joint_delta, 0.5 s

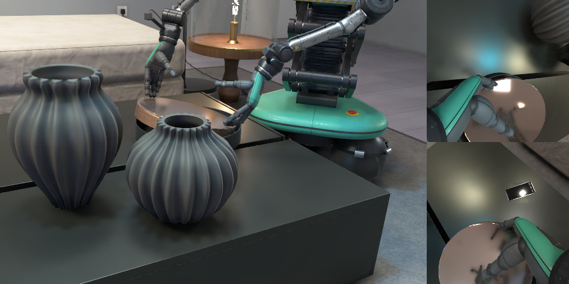R joints 1 45 11 96 41 -52 119, 499 -475 414, 60 44 -67, -14 -76 -63, 96, tips 15 -12 123, 21 106 124, 4 106 125, -13 106 122, -28 104 102. L joints 65 -13 -71 43 35 -33 136, 569 -256 398, 11 -93 -35, -38 -37 85, 96, tips 15 12 123, 21 -106 124, 4 -106 125, -13 -107 122, -28 -104 102. Torso joints 24. Camera 1879 27 810, -90 -21 -37, -25 97 5

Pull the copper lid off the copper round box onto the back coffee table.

R502498498494503508494500t500500500m500500500r500508497 L513494476480523514505500t500500500
